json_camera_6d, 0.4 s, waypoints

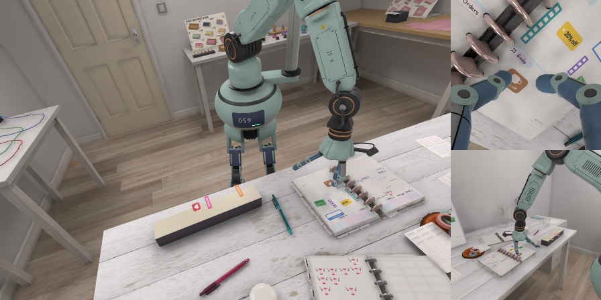R 340 91 706, 8 87 49, -83 33 -46, 90, tips 0 -26 152, 18 10 147, -98 57 127. Base. Camera 1353, -14 -77 -62
{"arm": {"position": [0.340, 0.091, 0.706], "rotation": [0.559, 0.366, -0.744, -0.825, 0.332, -0.457], "gripper": 0.090, "thumb": [0.000, -0.026, 0.152], "index": [0.018, 0.010, 0.147], "middle": [-0.098, 0.057, 0.127]}, "base": [0.000, 0.000, 0.000]}

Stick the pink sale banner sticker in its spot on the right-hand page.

{"arm": {"position": [0.258, 0.056, 0.673], "rotation": [0.701, 0.143, -0.698, -0.689, 0.385, -0.613], "gripper": 0.081, "thumb": [0.000, -0.013, 0.147], "index": [0.018, 0.010, 0.147], "middle": [-0.098, 0.057, 0.127]}, "base": [0.000, 0.000, 0.000]}
